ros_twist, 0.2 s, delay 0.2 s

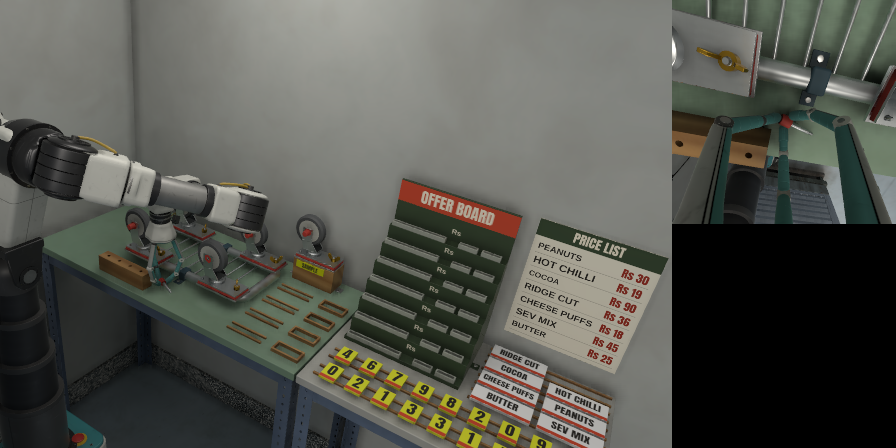R 394 -82 15, 0 0 -100, -30 -95 0, 14, tips 0 -12 198, 14 7 199, -12 6 199. Base. Camera -636 -1120 981, 81 39 -45, 49 -86 13

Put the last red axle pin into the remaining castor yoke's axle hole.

twist: {linear: {x: -0.016, y: -0.104, z: 0.089}, angular: {x: 0.01, y: -0.10, z: 1.48}}
gripper: {position: 0.001}
thumb: {thumb_x: 0.000, thumb_y: 0.000, thumb_z: 0.000}
index: {index_x: 0.000, index_y: 0.000, index_z: 0.000}
middle: {middle_x: 0.000, middle_y: 0.000, middle_z: 0.000}
cmd_vel: {linear: {x: 0.000, y: 0.000}, angular: {z: 0.00}}
